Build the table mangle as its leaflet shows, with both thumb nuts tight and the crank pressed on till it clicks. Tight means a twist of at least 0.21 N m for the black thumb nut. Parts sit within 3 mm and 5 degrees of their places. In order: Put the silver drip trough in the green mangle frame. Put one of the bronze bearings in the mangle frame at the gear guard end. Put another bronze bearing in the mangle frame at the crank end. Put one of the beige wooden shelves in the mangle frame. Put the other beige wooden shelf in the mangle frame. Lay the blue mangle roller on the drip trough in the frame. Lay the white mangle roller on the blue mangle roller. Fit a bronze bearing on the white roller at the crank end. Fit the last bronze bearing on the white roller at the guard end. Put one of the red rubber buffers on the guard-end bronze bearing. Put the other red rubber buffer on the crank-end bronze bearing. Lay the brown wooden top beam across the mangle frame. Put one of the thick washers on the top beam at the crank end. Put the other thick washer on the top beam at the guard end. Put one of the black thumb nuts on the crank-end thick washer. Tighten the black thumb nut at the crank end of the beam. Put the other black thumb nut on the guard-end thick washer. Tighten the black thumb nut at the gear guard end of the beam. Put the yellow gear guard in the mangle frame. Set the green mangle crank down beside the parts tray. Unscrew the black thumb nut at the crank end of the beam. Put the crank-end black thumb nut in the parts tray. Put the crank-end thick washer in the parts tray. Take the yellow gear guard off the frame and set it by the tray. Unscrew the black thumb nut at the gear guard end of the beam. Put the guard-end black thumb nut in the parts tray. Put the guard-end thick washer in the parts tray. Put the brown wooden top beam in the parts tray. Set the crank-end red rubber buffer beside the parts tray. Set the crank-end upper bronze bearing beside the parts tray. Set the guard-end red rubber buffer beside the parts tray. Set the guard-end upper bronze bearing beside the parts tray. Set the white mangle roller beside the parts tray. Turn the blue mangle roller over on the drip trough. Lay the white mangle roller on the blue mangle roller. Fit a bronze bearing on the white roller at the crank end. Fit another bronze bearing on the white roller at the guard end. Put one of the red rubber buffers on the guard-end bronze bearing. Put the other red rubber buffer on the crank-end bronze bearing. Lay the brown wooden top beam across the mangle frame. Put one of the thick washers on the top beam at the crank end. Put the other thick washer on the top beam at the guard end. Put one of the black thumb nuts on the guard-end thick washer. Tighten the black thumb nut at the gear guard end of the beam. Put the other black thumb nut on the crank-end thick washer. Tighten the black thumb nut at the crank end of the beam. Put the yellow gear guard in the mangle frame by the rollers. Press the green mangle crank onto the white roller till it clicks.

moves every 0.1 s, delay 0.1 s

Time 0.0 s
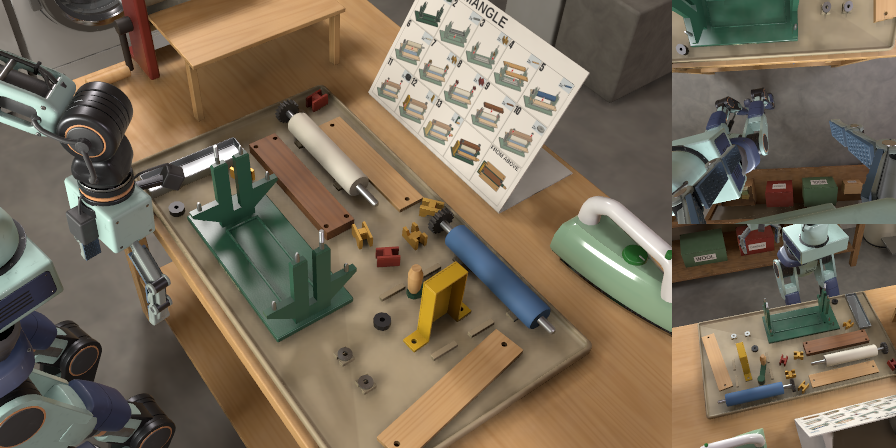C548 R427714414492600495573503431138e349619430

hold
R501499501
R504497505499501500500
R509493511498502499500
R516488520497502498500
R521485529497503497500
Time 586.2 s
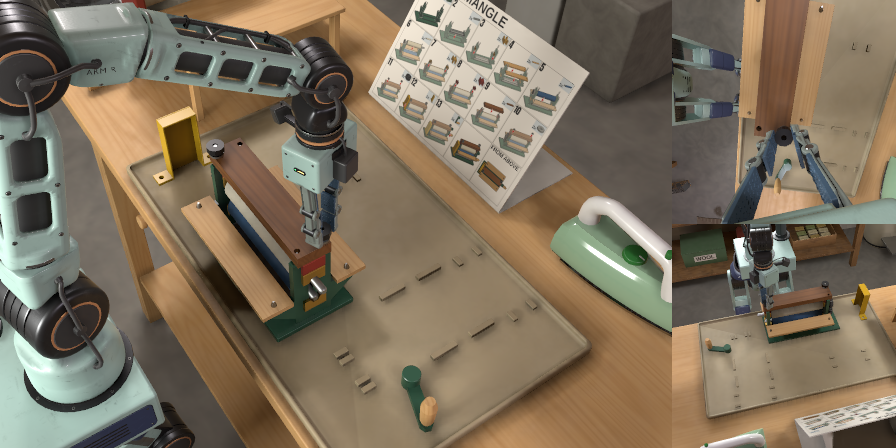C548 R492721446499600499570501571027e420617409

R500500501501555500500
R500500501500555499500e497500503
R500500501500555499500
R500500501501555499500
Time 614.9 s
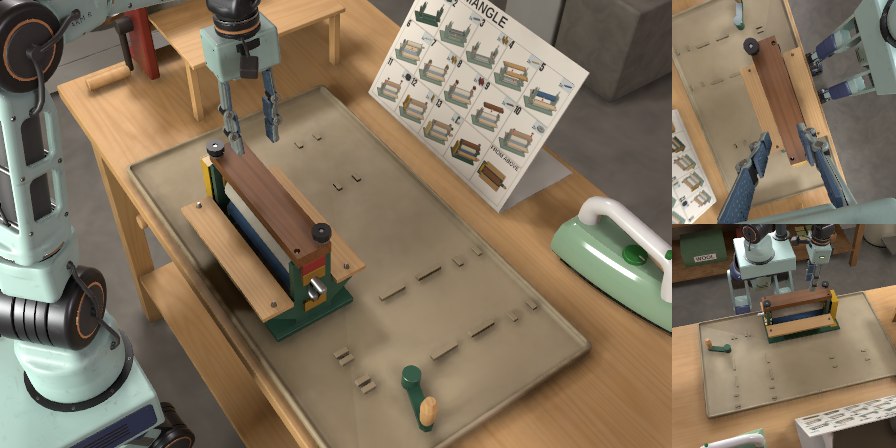C548 R471709475506599488413499451046e415617416

R536507459495504497500
R537507460495503497500
R537506460495503497500
R537506459494504497500
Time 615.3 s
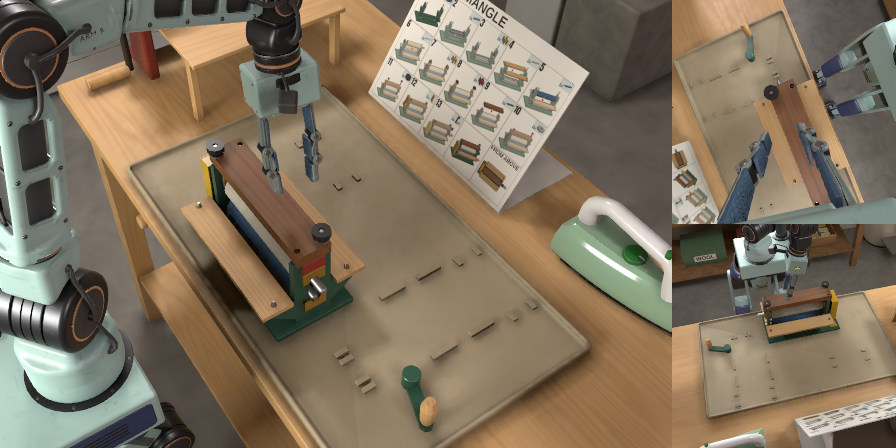C548 R487712457509598480410499456046e417617415

R536507460494503497500
R537507459495503497500
R537506459495504498500e510504511
R537506459495504498500e512505514
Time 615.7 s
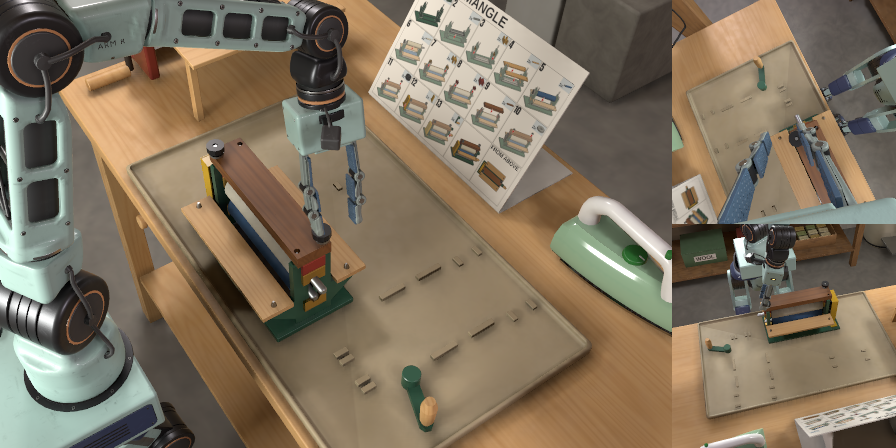C548 R503715439510596472408498461046e422619418

R537507461495503497500e514506514
R536508460495503497500
R537510460495503497500
R534518464495503497500
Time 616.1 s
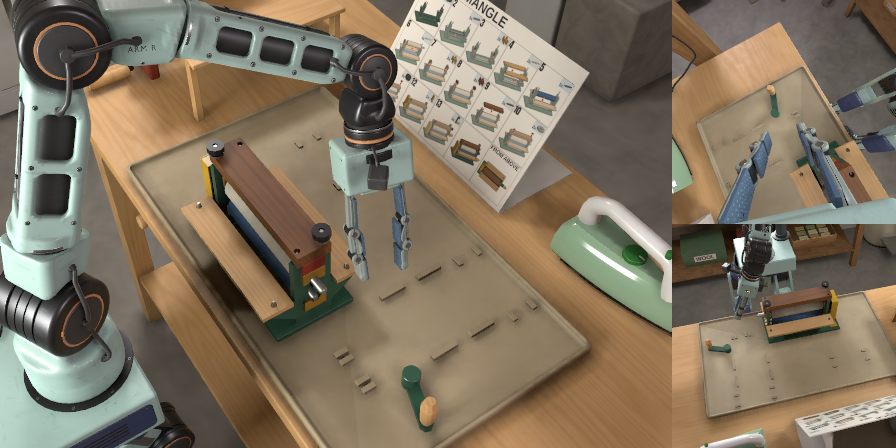C548 R519719422511593465406498466046e430622425

R529529469495503497500
R520540478494503497500
R511549488494503498500
R505553496495503498500
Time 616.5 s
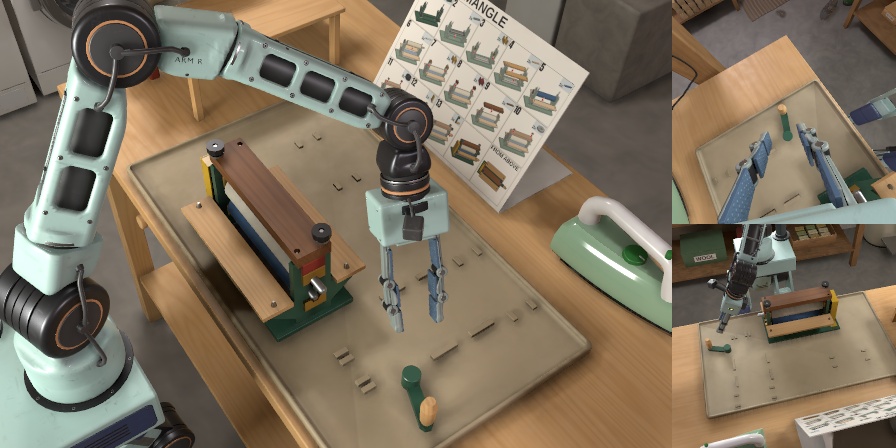C548 R526737413511590457404498471046e441629434

R502551500496503498500
R500543501497503498500
R499533501497502498500
R499523501
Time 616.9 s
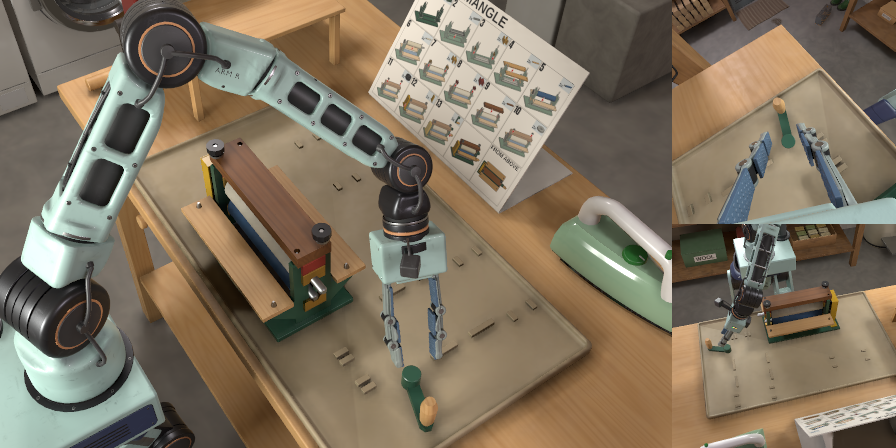C548 R526753413511587452403498475046e449639444

R500514501
R500507500
R500504500500500500500
R500502501
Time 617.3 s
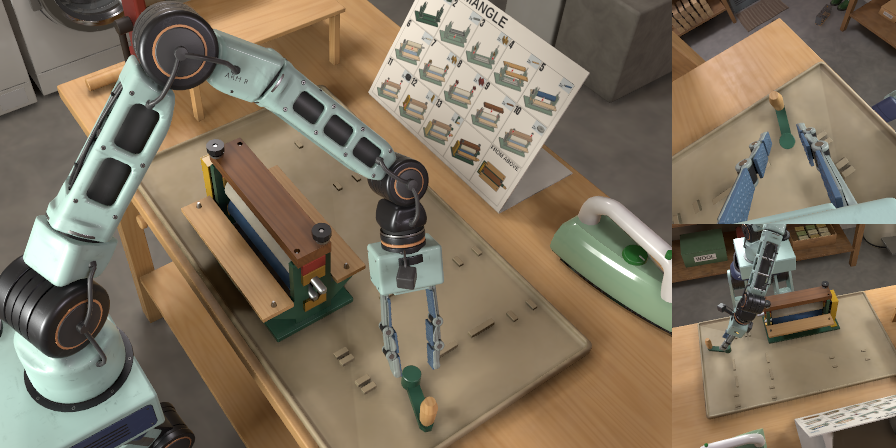C548 R526758413511587452403498475046e450641446

hold
hold
hold
R499509502
R499517503
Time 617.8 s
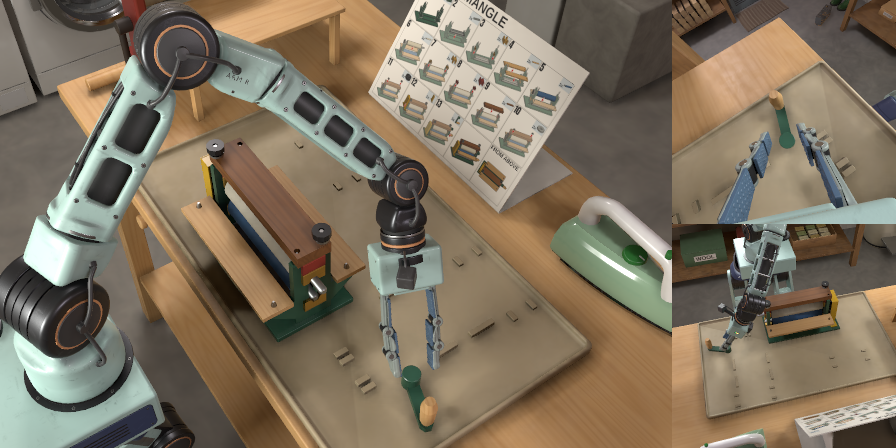C548 R526758413511587452403499475046e451642447

R499522503
R500521501500500499500
R500516500
R500510500
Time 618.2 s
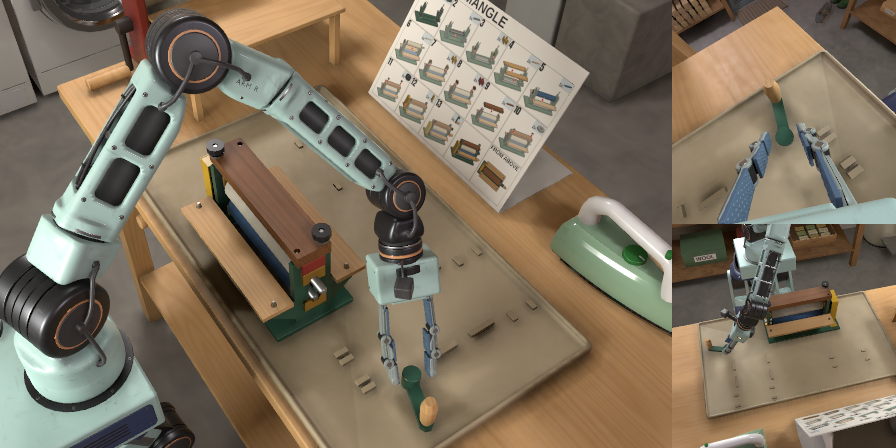C548 R526767414512587451403499475046e454646450

R500505500
hold
hold
R500500500500500500460
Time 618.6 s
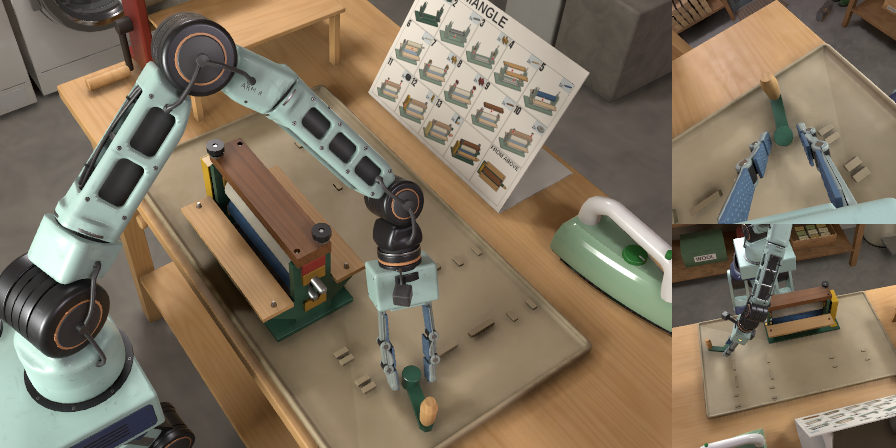C548 R526769414512587452403499475047e454647451

R500500500500500500460
R500500500500500500460
R500500500500500500462
hold
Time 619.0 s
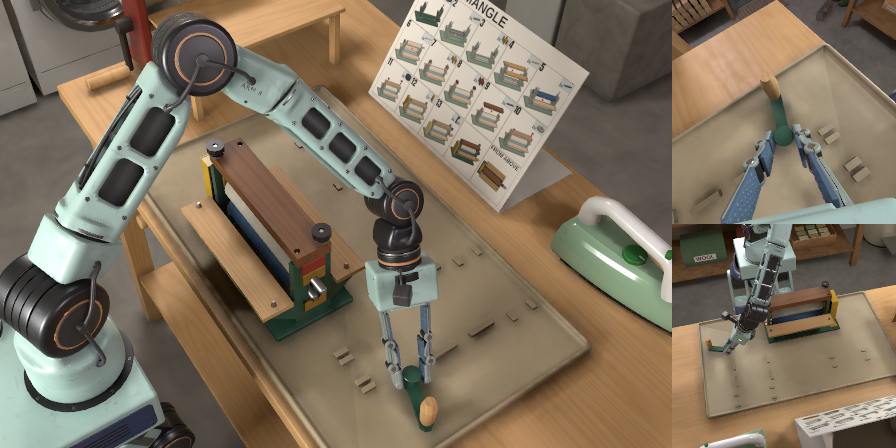C548 R526769414512587452403499475030e454647451

hold
R500499500
R500494500
R500487500501500500500
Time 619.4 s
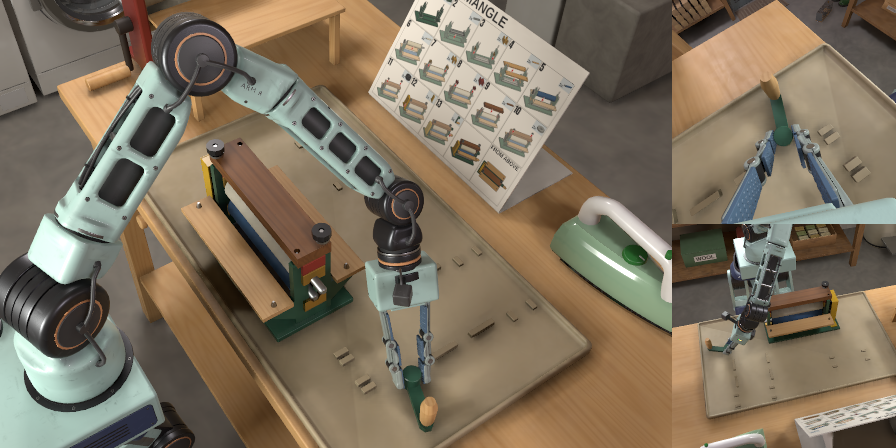C548 R526768414512587452403499475029e454647450

R500484500505499501500
R499485500509498503500
R499485500513497504500
R499485501516497505500
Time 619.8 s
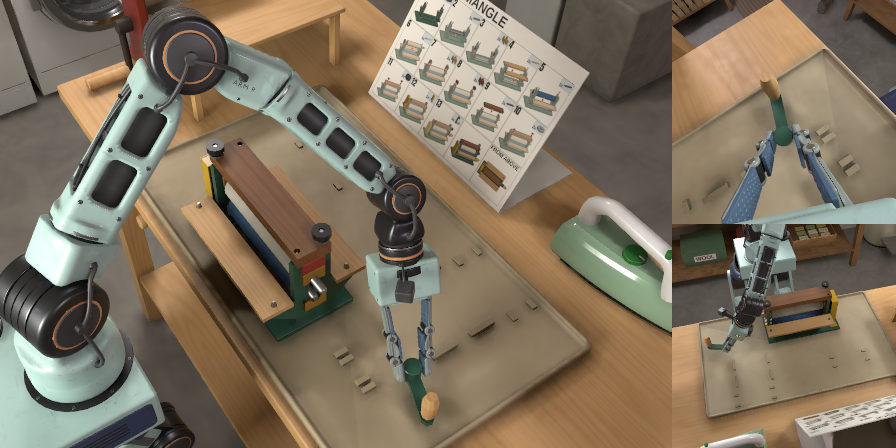C548 R526761415510593463404499472029e453638440

R498484501517496506500
R497485501517496506500
R496485502518496506500
R494485503518496506500
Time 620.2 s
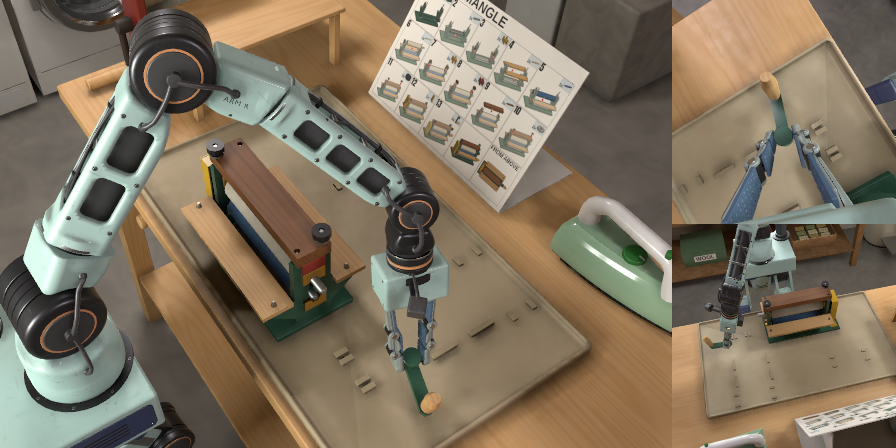C548 R524755415503599489406499466029e453631422

R493485503518496507500
R492486504517496507500
R490488504517496507500
R489490505517496507500
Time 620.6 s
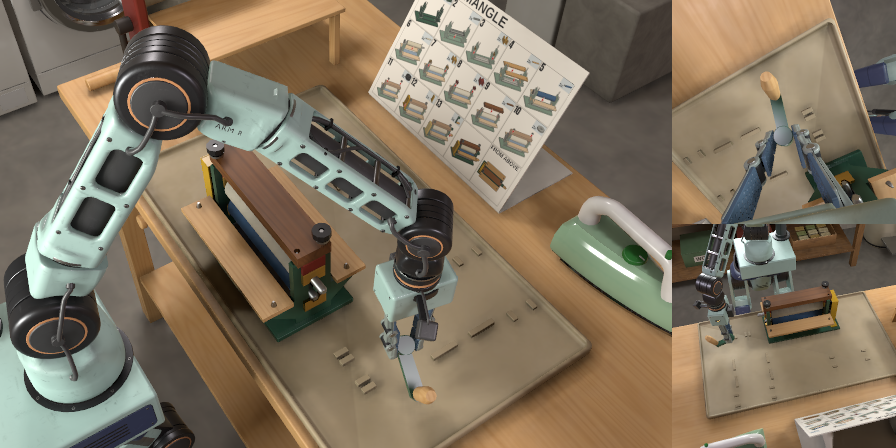C548 R521749417493599515408500460029e454629411

R487491505517496508500
R486493505517496508500
R485495505517496509500
R485497505517496509500
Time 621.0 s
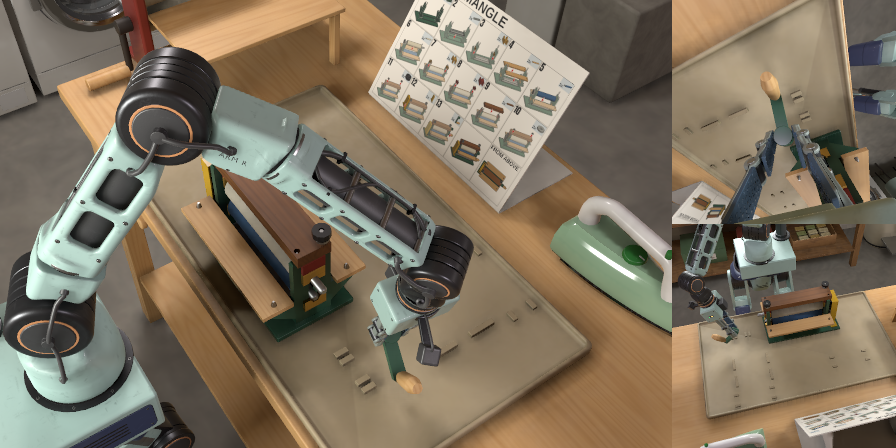C548 R515746419480590539411500455029e458631403

R485498506516496509500
R485498505516496509500
R484497505516496509500
R484498505516496509500
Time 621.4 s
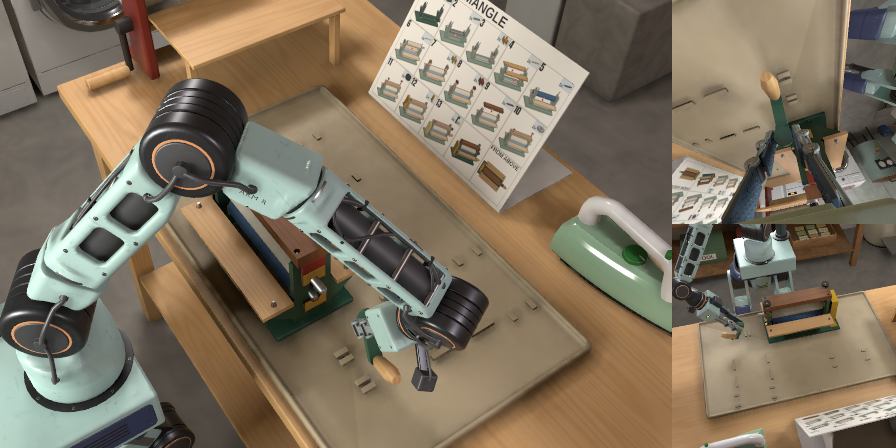C548 R508744422466574558414500449029e466636396

R485498506516496510500
R485498506515496510500
R486499505513497509500
R487500505510498507500
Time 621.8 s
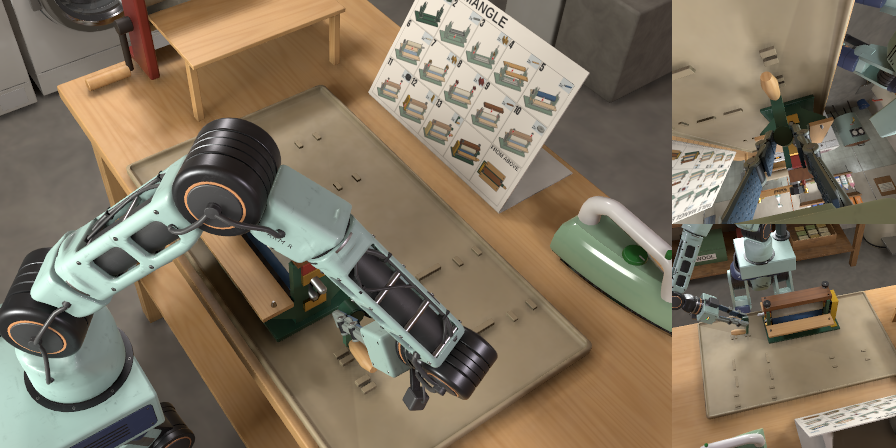C548 R503744424455556569416500445029e473644391

R490501507506499503500
R492502508502499501500
R494502507
R497501504
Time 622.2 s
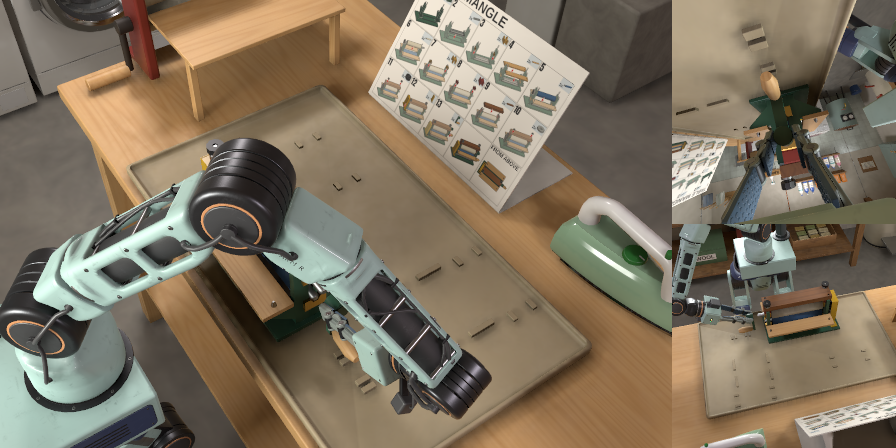C548 R499744427451549572417501444029e474645390

R499500502
hold
R499500501
hold
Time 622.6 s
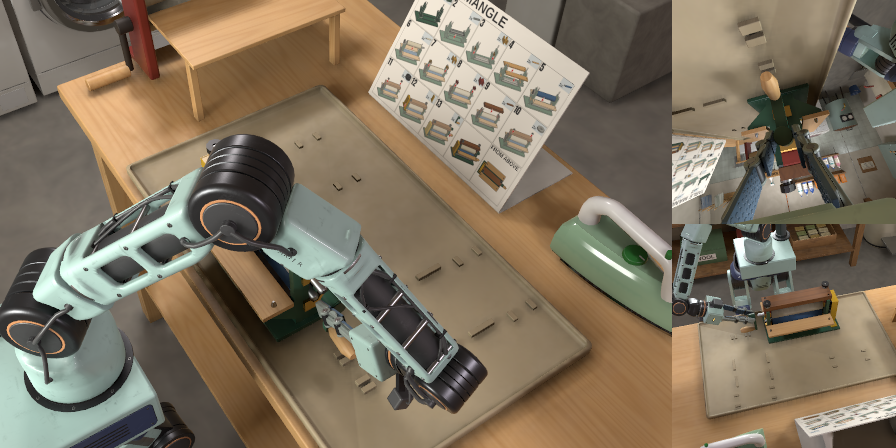C548 R498744428451549572417500444029e474645391

hold
hold
R500499501
R499499502
R497499503
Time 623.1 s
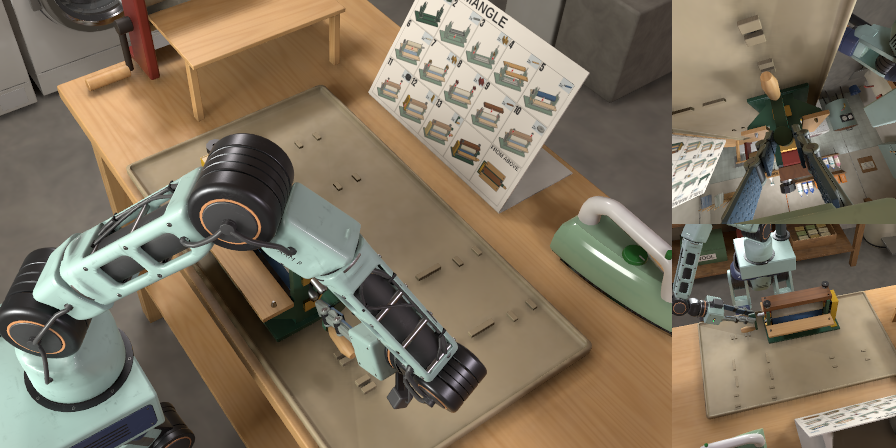C548 R498744428451549572417500444029e474645391

R496499504
R497499505
R497499505
R497500504
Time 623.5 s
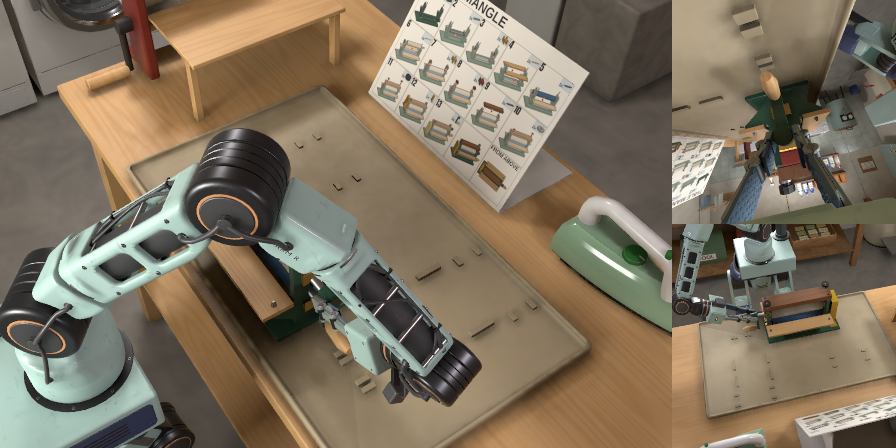C548 R496744430451549572417500444029e473644392

R497499505
R496499506500500500500
R496499506
R497499505500500500500
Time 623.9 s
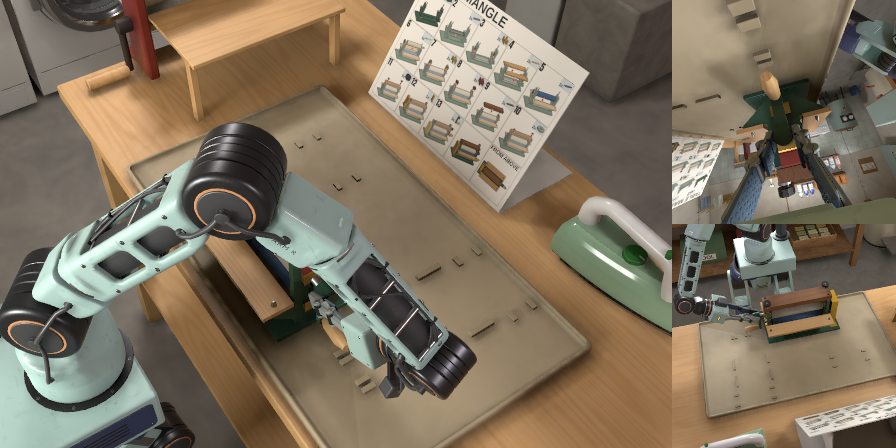C548 R495744433451550572417500444029e472643393

R497499505
R497499504
R498499503
R498499503
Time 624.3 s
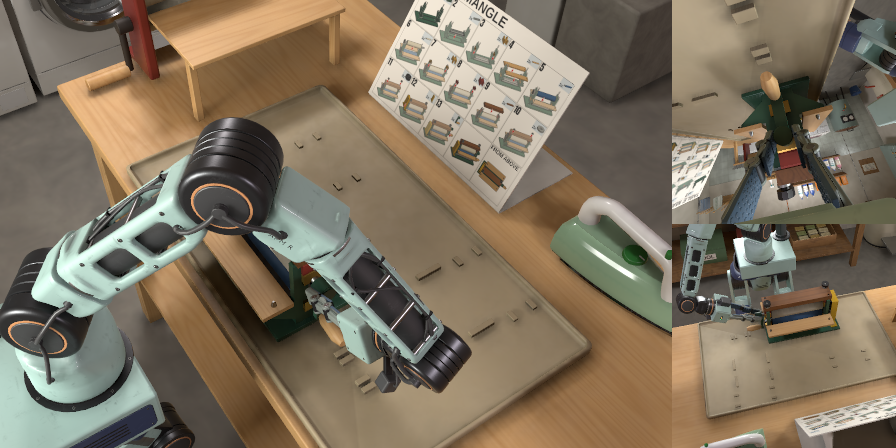C548 R494744434451550572417500444029e471642393

R498499503
R498499502
R499499502
R498499503
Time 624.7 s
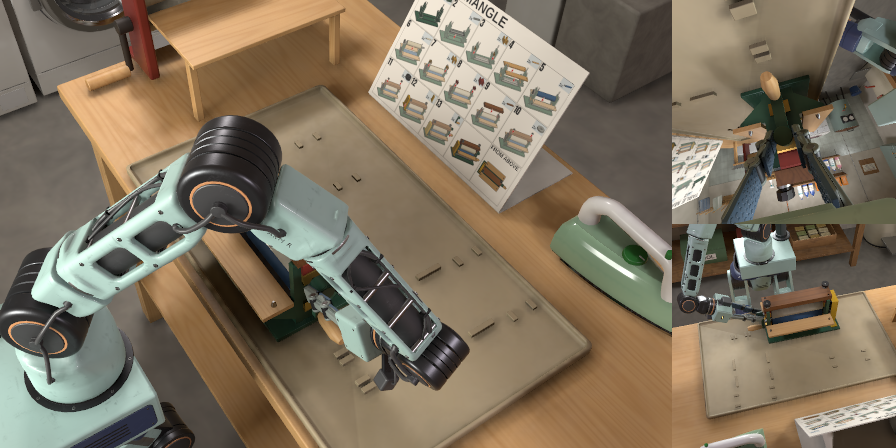C548 R493744435451550572417500444029e471642394

R498499503
R498499503
hold
R500500500500500500500
R500499500
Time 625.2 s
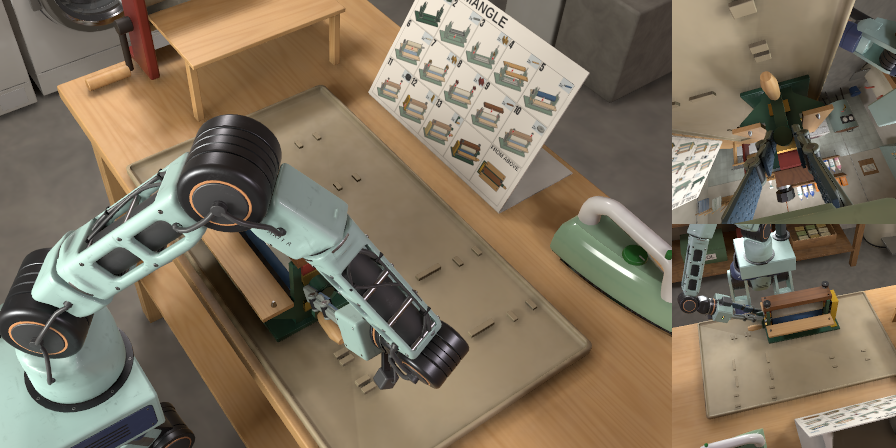C548 R493744435451550571418500443029e471642394

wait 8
R501499499
hold
R501499498
hold
R500500500
R500499500
hold
hold
hold
hold
R500499500501500500515
R500499500501500500513
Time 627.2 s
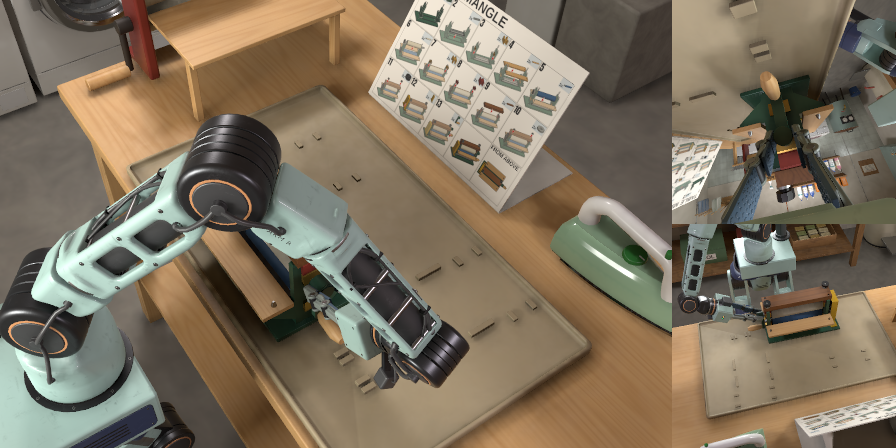C548 R493744435451550571418501443031e471642394

hold
hold
R500501499500500500503
R503498496
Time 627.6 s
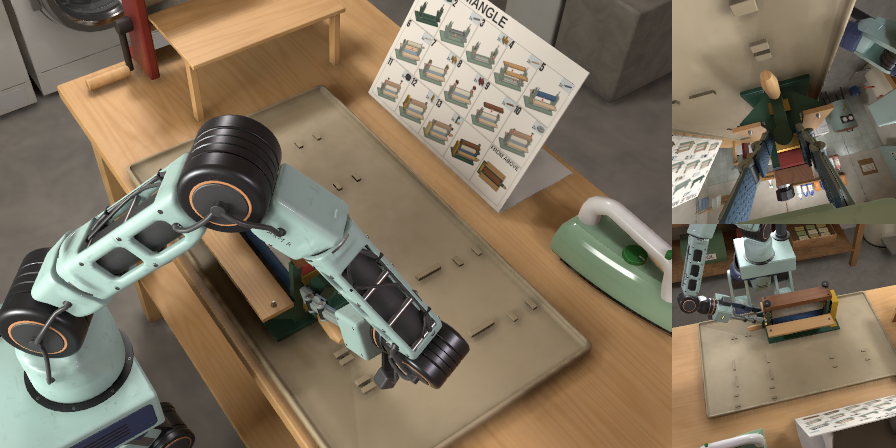C548 R493744435451550572418501443044e471642394

R507493490
R512485482
R516478475
R518474473
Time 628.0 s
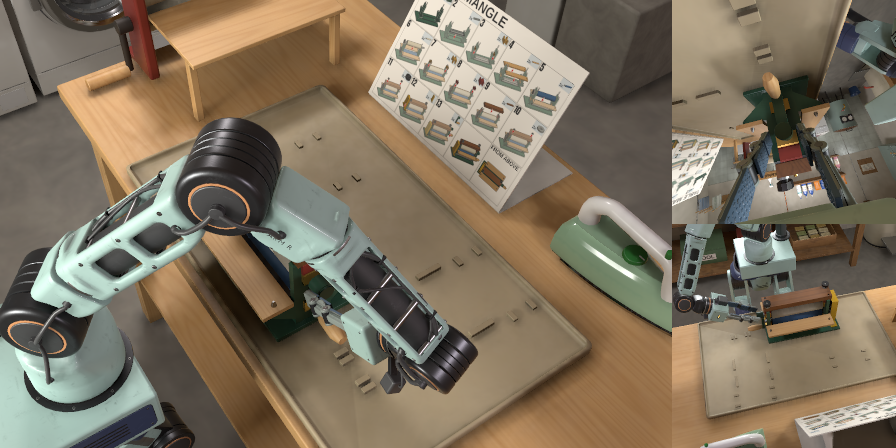C548 R498738428451550571418501443045e471641391

R516474476
R513478482500500501500
R509485487
R506491492
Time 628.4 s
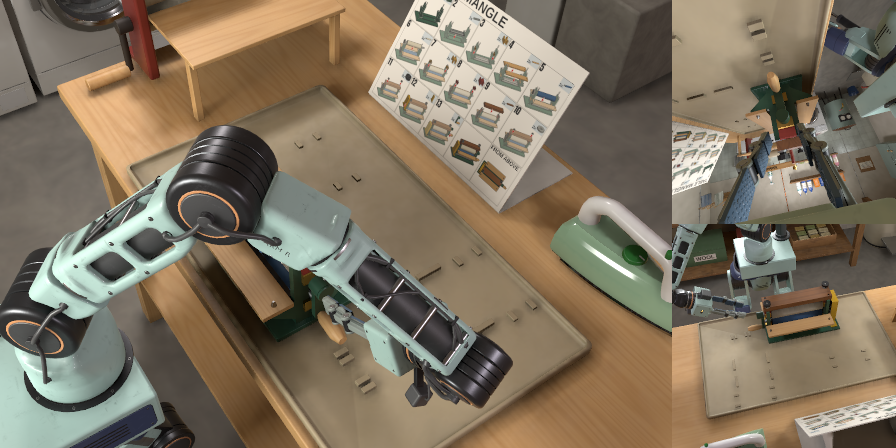C548 R504729420451550571418500443045e470641389

R503495495
R501497498
hold
R501500500
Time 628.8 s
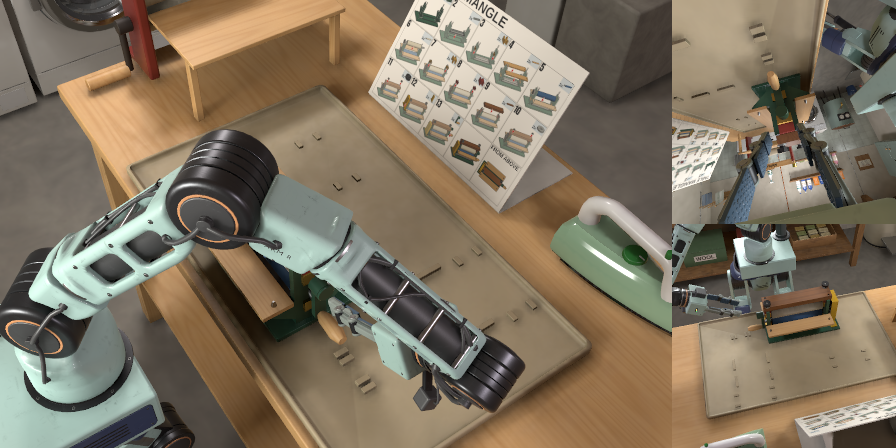C548 R505727418451550571418500443045e470641388

hold
hold
hold
hold
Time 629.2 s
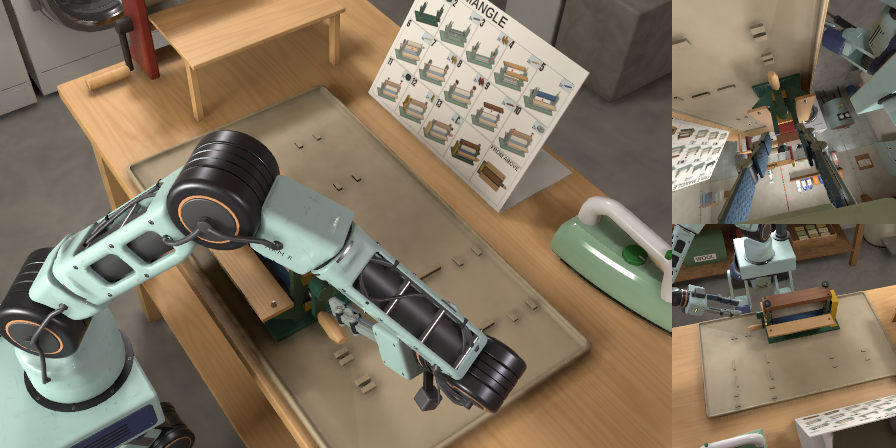C548 R505727418451550571418500443045e470642388

hold
hold
hold
hold
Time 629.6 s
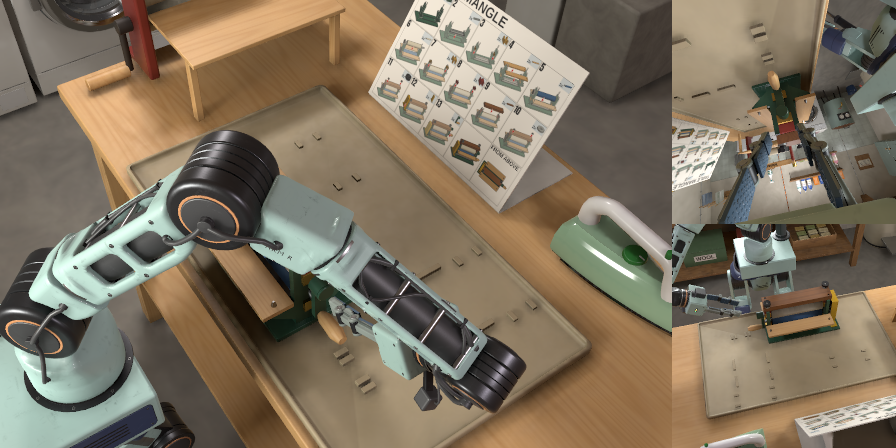C548 R505727418451550571418500443045e470642388

hold
hold
hold
hold
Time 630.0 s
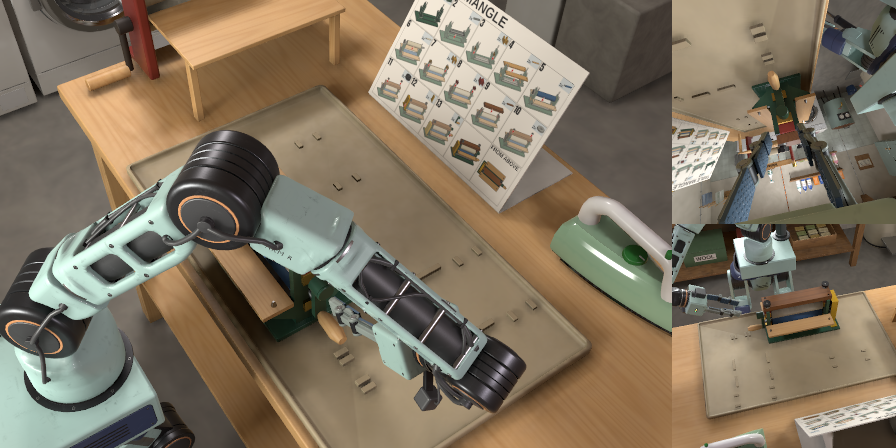C548 R505727418451550571418500443045e470642388

done
